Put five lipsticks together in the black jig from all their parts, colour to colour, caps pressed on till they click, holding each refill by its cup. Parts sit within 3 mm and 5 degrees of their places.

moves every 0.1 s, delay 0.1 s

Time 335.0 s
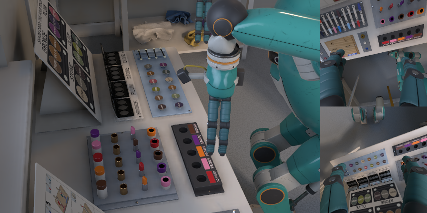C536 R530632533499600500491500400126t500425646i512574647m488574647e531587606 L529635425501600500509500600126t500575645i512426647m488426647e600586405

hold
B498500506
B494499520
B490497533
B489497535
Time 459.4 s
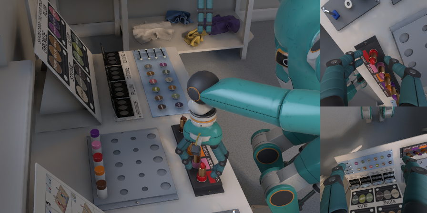C536 R531632546499600500500500400126t500425646i512574647m488574647e532590619 L526684442505600499406506533048t500533646i512468647m488468647e581609398

L500489500
L499483500
L495479501
L482483503e485506503
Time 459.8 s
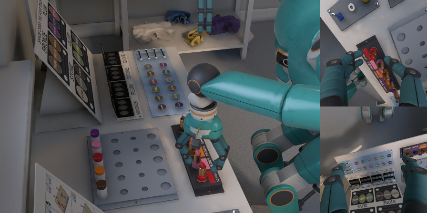C536 R531632546499600500500500400126t500425646i512574647m488574647e532590619 L526678442505600498406505533048t500533646i512468647m488468647e581607398

L467491506e470517506
L456496507e460522511
L451499507e457524515
L450499508
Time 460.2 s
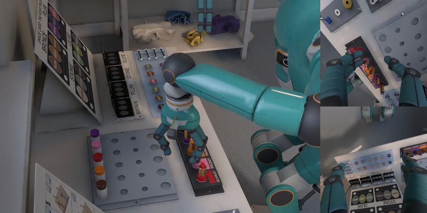C536 R531632546499600500500500400126t500425646i512574647m488574647e532590619 L510674445506600499406506533048t500533646i512468647m488468647e570613401

L450500508
L450502508
L449503508
L449503508
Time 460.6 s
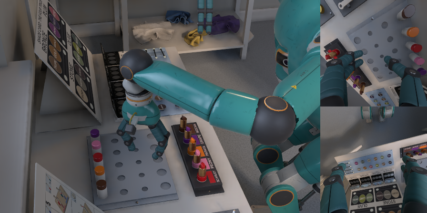C536 R531632546499600500500500400126t500425646i512574647m488574647e532590619 L491674448506600499406506533048t500533646i512468647m488468647e552622412

L451504508
L454505507
L460507505
L471508503
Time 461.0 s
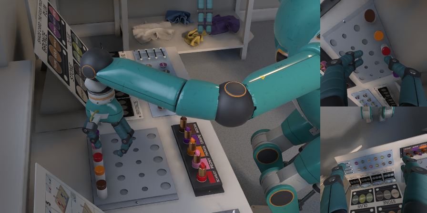C536 R531632546499600500500500400126t500425646i512574647m488574647e532590619 L467676453506600499406506533048t500533646i512468647m488468647e536625429

L482508502
L491506501
L497504499
L500503499
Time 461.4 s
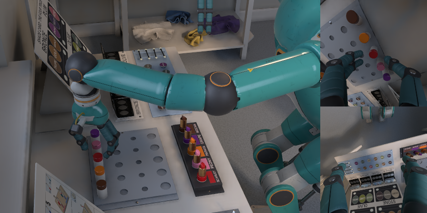C536 R531632546499600500500500400126t500425646i512574647m488574647e532590619 L460679454506600498406506533048t500533646i512468647m488468647e530626439

hold
L500500500
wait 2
L500508500t500494500i500505500m500505500
L500515500
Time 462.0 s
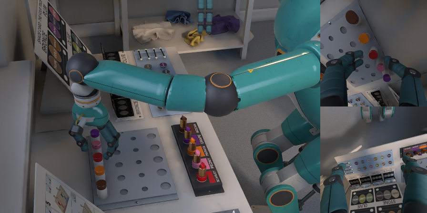C536 R531632546499600500500500400126t500425646i512574647m488574647e532590619 L460679454505600498406505533048t500533646i512468647m488468647e530626438

L500516500t500494500i500505500m500505500
L500512500t500494500i500505500m500505500
L500508500t500494500i500505500m500505500
Lt500494500i500505500m500505500
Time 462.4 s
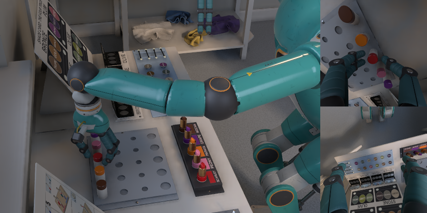C536 R531632546499600500500500400126t500425646i512574647m488574647e532590619 L460685454505600498406505533037t500527646i512473647m488473647e530629438

Lt500494500i500505500m500505500
Lt500494500i500505500m500505500
Lt500494500i500505500m500505500
Lt500494500i500505500m500505500
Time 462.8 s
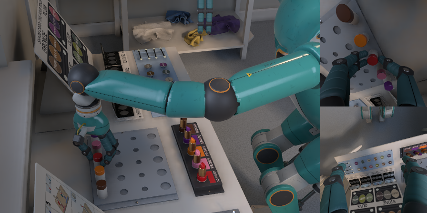C536 R531632546499600500500500400126t500425646i512574647m488574647e532590619 L460686454505600498406505533022t500518646i512480647m488480647e530629439

Lt500499500i500505500m500505500
Lt500497498i500502499m500502499
Lt500494497i500504498m500503498
Lt500490496i500505498m500505498
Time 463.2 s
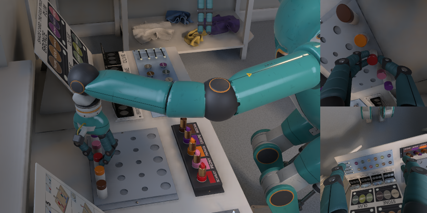C536 R531632546499600500500500400126t500425646i512574647m488574647e532590619 L460686454505600498406505533017t500517646i512483647m488483647e530629439

hold
L500497500
L502493499i500506498m500506498
L512488498
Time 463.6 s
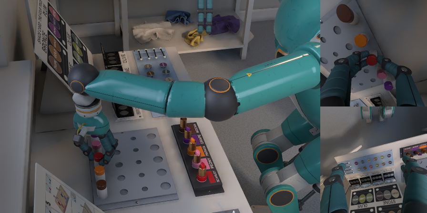C536 R531632546499600500500500400126t500425646i512574647m488574647e532590619 L460686454505600498406505533015t500515645i512482647m488482647e530629438

L524485497
L536484494
L546483493
L551483492
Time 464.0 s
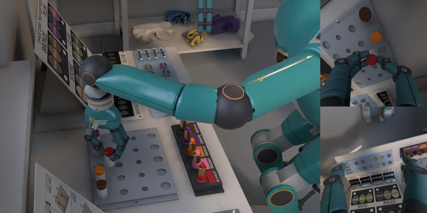C536 R531632546499600500500500400126t500425646i512574647m488574647e532590619 L470680452505600498406505533015t500515645i512482647m488483646e537627427

L552484492
L552485492
L552486492
L553488492
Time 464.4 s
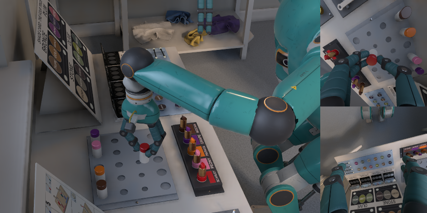C536 R531632546499600500500500400126t500425646i512574647m488574647e532590619 L490673448504600498406505533015t500515645i512482647m488483646e554622410

L552489492e545473479
L549490493
L543493494
L532498495
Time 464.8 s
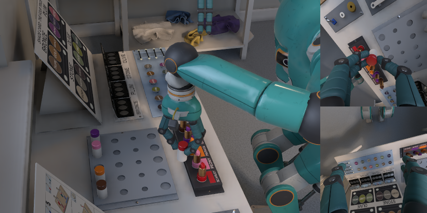C536 R531632546499600500500500400126t500425646i512574647m488574647e532590619 L516668444504600498406505533015t500515645i512482647m488483646e573611400

L521502497
L510503498
L503503499
hold
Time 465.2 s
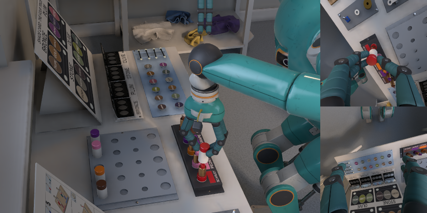C536 R531632546499600500500500400126t500425646i512574647m488574647e532590619 L526668442505600498406505533015t500515645i512482647m488483646e583604399

L499501500
hold
hold
hold
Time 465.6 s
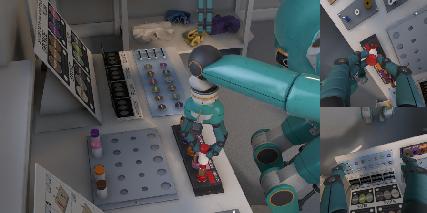C536 R531632546499600500500500400126t500425646i512574647m488574647e532590619 L526668442505600498406506533015t500515645i512482647m488483646e583604399

L500503500
L500507500
L500509500
L500509500
L500507500
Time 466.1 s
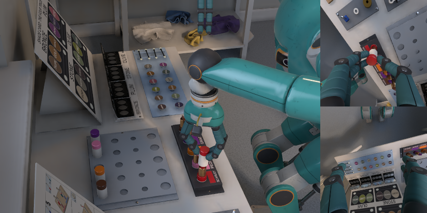C536 R531632546499600500500500400126t500425646i512574647m488574647e532590619 L526670442505600499406505533015t500515645i512482647m488483646e582605399

L500506500
L500508500
L500511500
L500512500
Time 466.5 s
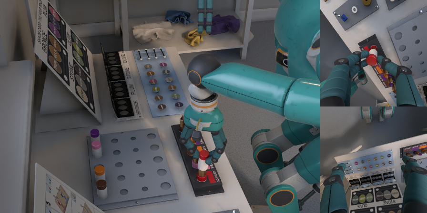C536 R531632546499600500500500400126t500425646i512574647m488574647e532590619 L526674442505600499406506533015t500515645i512482647m488483646e582606398

L500511500
L500506500
Lt500493498
hold
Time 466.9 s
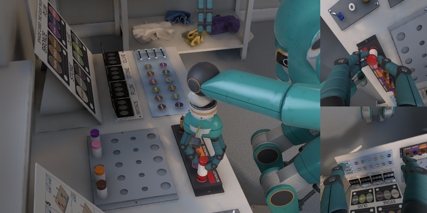C536 R531632546499600500500500400126t500425646i512574647m488574647e532590619 L526678442505600499406506533015t500515645i512482647m488483646e581607398

hold
L499502500t500486494i500512496m500511496
L499504500t500477488i500519492m500518493
L500505501t500472485i500523490m500522491
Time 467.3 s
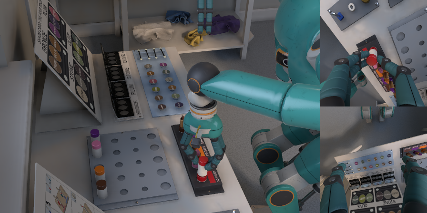C536 R531632546499600500500500400126t500425646i512574647m488574647e532590619 L526679442505600498406505533015t500515646i512483646m488483646e581607398

L500506501t500473485
L500508500m500522490
L500510499
hold
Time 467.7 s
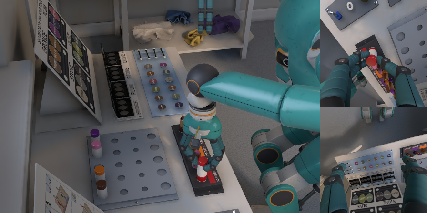C536 R531632546499600500500500400126t500425646i512574647m488574647e532590619 L525680443505600498406505533012t500513645i512484646m488484646e581608398

L501507500
L501502500
L501497500
L501496500
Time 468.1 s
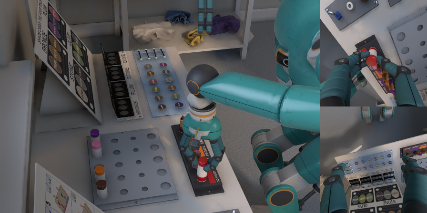C536 R531632546499600500500500400126t500425646i512574647m488574647e532590619 L525680443505600498406505533012t500513645i512484646m488484646e581608398

L500495500
hold
hold
hold
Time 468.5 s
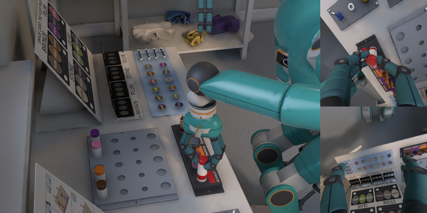C536 R531632546499600500500500400126t500425646i512574647m488574647e532590619 L526678443505600499406505533012t500513645i512484646m488484646e581608398

L500503500t500486494i500511496m500511496
L500505500t500501500i500501500m500501500
L500504500t500501500i500499500m500499500
Lt500502500i500498500m500498500
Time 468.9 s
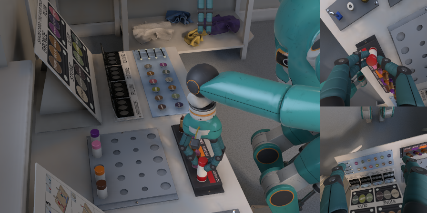C536 R531632546499600500500500400126t500425646i512574647m488574647e532590619 L526680442505600498406505533016t500515645i512483646m488483646e581608398

Lt500502500i500496500m500496500
Lt500510500i500492500m500492500
Lt500517500i500484500m500483500
L500499500t500514500i500489500m500488500
L500495500i500494500m500495500
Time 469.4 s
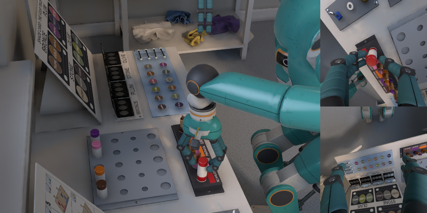C536 R531632546499600500500500400126t500425646i512574647m488574647e532590619 L525680442505600498406506533034t500525645i512474647m488473646e581608398

L500490500
L499483500
L494478502
L479484507
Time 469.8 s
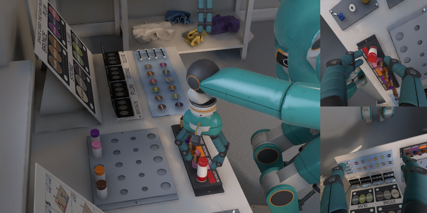C536 R531632546499600500500500400126t500425646i512574647m488574647e532590619 L525675442505600498406505533048t500533645i512468647m488468646e581607398

L464494511e464520508
L455499514e456525513
L450500516e453526519
L449502517e452523525
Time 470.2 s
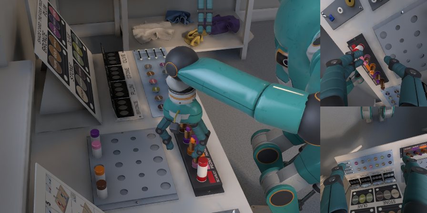C536 R531632546499600500500500400126t500425646i512574647m488574647e532590619 L511671447505600499406506533048t500533645i512468647m488468646e568614402

L449504517e456518528
L449505517
L449505516
L449506516
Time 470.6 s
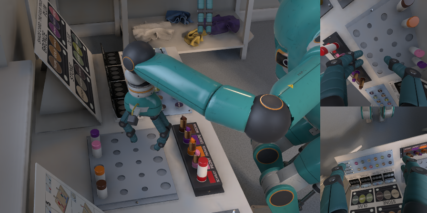C536 R531632546499600500500500400126t500425646i512574647m488574647e532590619 L492672454506600499406506533048t500533645i512468647m488468646e548623415

L450507515
L453508514
L459509512
L470509509
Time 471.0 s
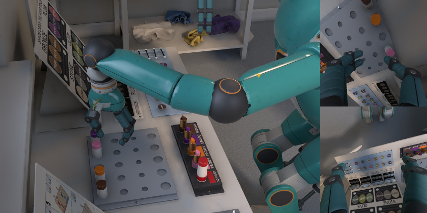C536 R531632546499600500500500400126t500425646i512574647m488574647e532590619 L467675462506600499406507533048t500533645i512468647m488468646e532626435

L481509505
L490507501
L496504500
L499502500
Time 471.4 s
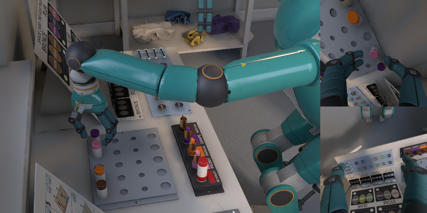C536 R531632546499600500500500400126t500425646i512574647m488574647e532590619 L458679465506600498406506533048t500533645i512468647m488468646e527626446

hold
hold
hold
hold
L500508500t500495500i500505500m500505500
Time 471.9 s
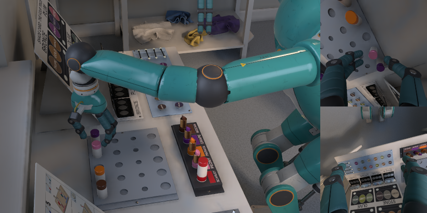C536 R531632546499600500500500400126t500425646i512574647m488574647e532590619 L458679465505600498406505533048t500533645i512468647m488468646e527626446

L500516500
L500516500t500495500i500505500m500505500
L500512499t500495500i500505500m500505500
L500507500t500495500i500505500m500504500
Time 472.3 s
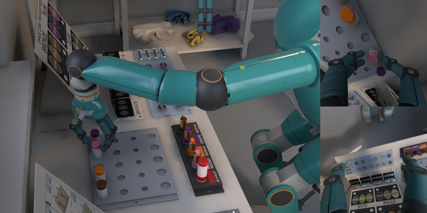C536 R531632546499600500500500400126t500425646i512574647m488574647e532590619 L458684465505600498406506533039t500528645i512472647m488473646e527629446

L500503500t500495500i500505500m500504500
L500501500t500495500i500505500m500504500
Lt500496500i500505500m500504500
Lt500496500i500505500m500504500
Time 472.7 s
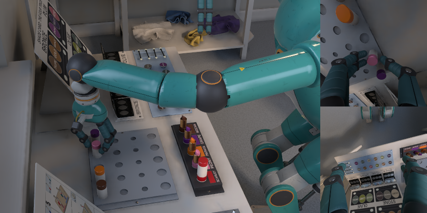C536 R531632546499600500500500400126t500425646i512574647m488574647e532590619 L458686465505600498406505533027t500522645i512478647m488478646e527629446

Lt500496500i500505500m500504500
Lt500496500i500505500m500504500
Lt500496500i500505500m500504500
Lt500501500i500501500m500501500
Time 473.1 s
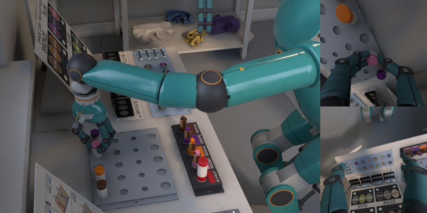C536 R531632546499600500500500400126t500425646i512574647m488574647e532590619 L458686465505600498406505533017t500517646i512484647m488483647e527630446

Lt500497499i500503499m500502500
Lt500493498i500505498m500504499
L500497500t500491497i500506498m500505498
L502493500i500507498m500506498
L509489499t500492497
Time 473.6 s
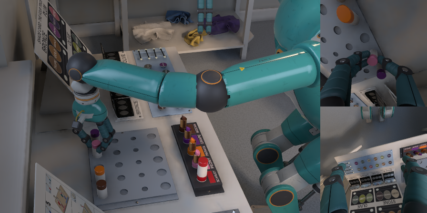C536 R531632546499600500500500400126t500425646i512574647m488574647e532590619 L458685465505600498406505533016t500516645i512484647m488483647e527629446

L519487497
L531486495
L540485493
L544485493
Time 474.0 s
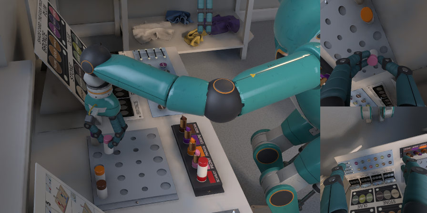C536 R531632546499600500500500400126t500425646i512574647m488574647e532590619 L468680464504600498406505533015t500516645i512485647m488483646e532628436

L545486493
L545487494
L546487494
L546488493
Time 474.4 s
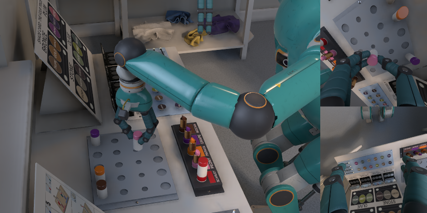C536 R531632546499600500500500400126t500425646i512574647m488574647e532590619 L488673460504600498406505533015t500516645i512485647m488483646e544625419

L546489493
L546490493
L545490493
L541492494
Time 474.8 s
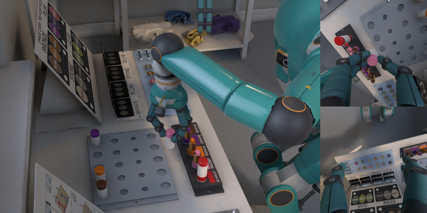C536 R531632546499600500500500400126t500425646i512574647m488574647e532590619 L509669457504600498406505533015t500516645i512485647m488483646e558619407

L534496495
L525500496
L516502497
L508503498
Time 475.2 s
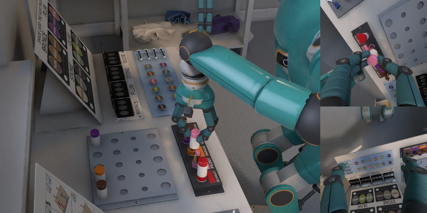C536 R531632546499600500500500400126t500425646i512574647m488574647e532590619 L521667454505600498406505533015t500516645i512485647m488483646e570613401

L502503500
L500502500
hold
hold
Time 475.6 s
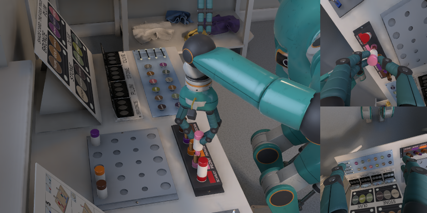C536 R531632546499600500500500400126t500425646i512574647m488574647e532590619 L523668454505600498406505533015t500516645i512485647m488483646e572612401

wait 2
L500504500
L500507500
L500508500
L500509500
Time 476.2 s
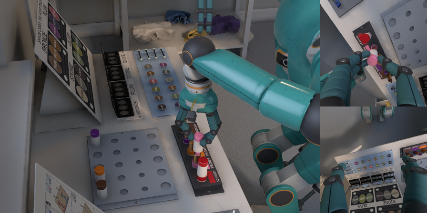C536 R531632546499600500500500400126t500425646i512574647m488574647e532590619 L524670454505600498406506533015t500516645i512485647m488483646e572612401

L500508500
L500506500
L500508500e499498501
L500511500
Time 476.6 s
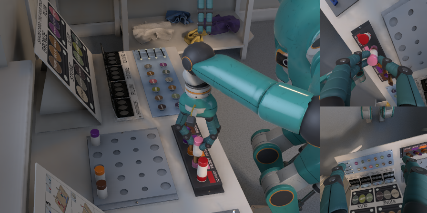C536 R531632546499600500500500400126t500425646i512574647m488574647e532590619 L524673454505600498406506533015t500516645i512485647m488483646e572613401

L500512500
L500511500
L500506500
hold
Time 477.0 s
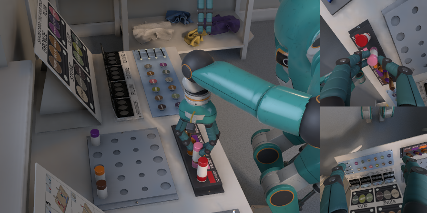C536 R531632546499600500500500400126t500425646i512574647m488574647e532590619 L524678454505600498406506533015t500516645i512485647m488483646e572614400

hold
L500501500t500490496i500509496m500508497
L500503500t500481491i500516493m500515494
L500505500t500472485i500523489m500522490
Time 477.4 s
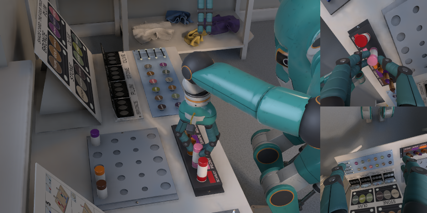C536 R531632546499600500500500400126t500425646i512574647m488574647e532590619 L524679454505600498406505533015t500516645i512485647m488483646e572614400

L500507500
L500508500
L500509499
L500509499
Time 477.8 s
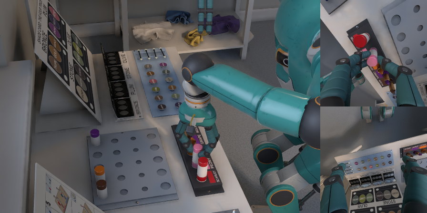C536 R531632546499600500500500400126t500425646i512574647m488574647e532590619 L523680454505600498406505533012t500515644i512486646m488484645e571615401

L501507500
L501502500
L501497499
L500496499
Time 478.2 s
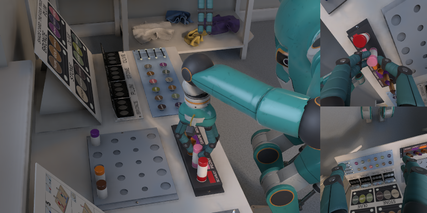C536 R531632546499600500500500400126t500425646i512574647m488574647e532590619 L523680454505600498406505533012t500515644i512486646m488484645e571615401

L500495500
hold
hold
hold
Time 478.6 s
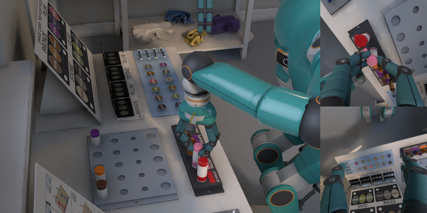C536 R531632546499600500500500400126t500425646i512574647m488574647e532590619 L524678454505600498406505533013t500515644i512486646m488484646e572614400

L500503500t500486494i500512496m500511496
L500505500t500501500i500501500m500501500
L500504500t500501500i500499500m500499500
Lt500502500i500498500m500498500
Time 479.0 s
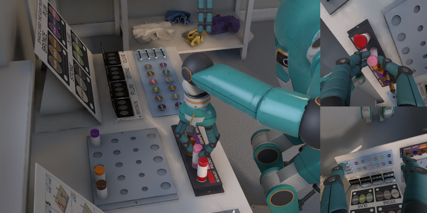C536 R531632546499600500500500400126t500425646i512574647m488574647e532590619 L524680454505600498406505533016t500517645i512485647m488483646e572614400

Lt500502500i500496500m500496500
Lt500508500i500491500m500492500
Lt500516500i500483500m500484500
Lt500513500i500487500m500489500
L500495500
